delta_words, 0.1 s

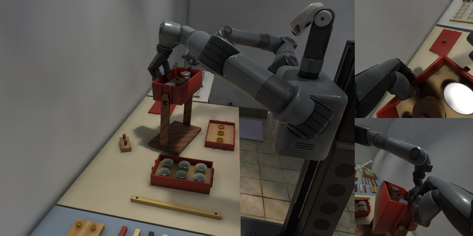R 65 317 1117, -40 76 -52, -69 -62 -38, 0, tips 23 43 81, 23 46 123, 6 44 75, -13 40 67. L -40 378 1053, 31 93 -19, 80 -37 -48, 1, tips 17 -36 123, 24 -53 124, 6 -53 122, -14 -43 56. Base. Camera 636, 2 46 89, 100 -4 0

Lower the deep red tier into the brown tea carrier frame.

R right 1 down 7 near 1 tipaway 0t500501500i499489495m500500501r500500500 L up 5 tipright 1 close 1t501479492i498516492m500515490r500500500 B500500500
